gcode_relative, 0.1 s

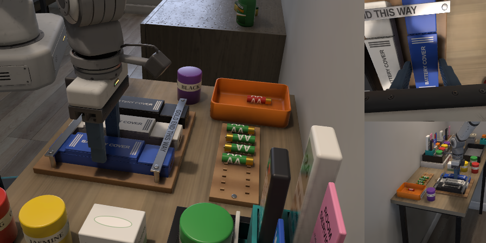R 308 -459 45, -1 0 -100, -33 -94 0, 50. Camera 350 -929 376, 14 83 -53, 99 -15 2

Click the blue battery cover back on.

G91 G1 X0.0 Y0.0 Z0.0 A0.0 B0.0 C0.0 S56.0
